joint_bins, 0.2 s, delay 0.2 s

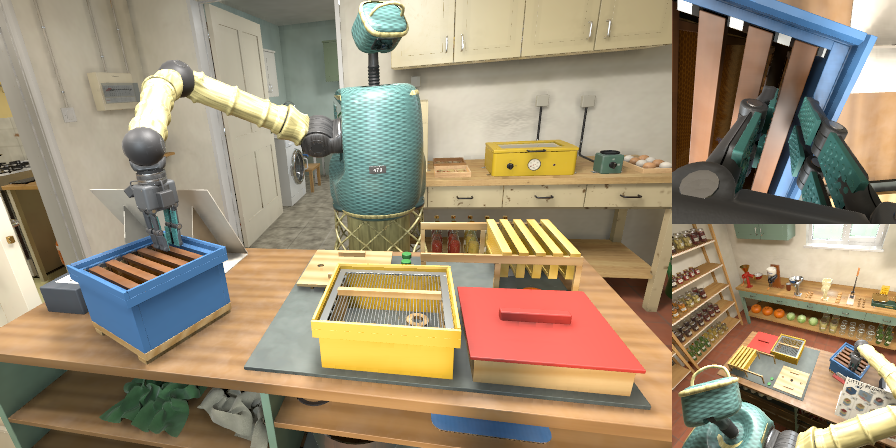R joints 146 55 19 98 -63 -69 -42, 708 -533 178, -1 0 -100, -87 50 0, 24. Torso joints 609. Base. Camera 1518 -21 497, -94 -10 -34, -8 99 -7

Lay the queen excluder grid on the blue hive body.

128 122 134 127 133 124 128 54 128 128 128 128
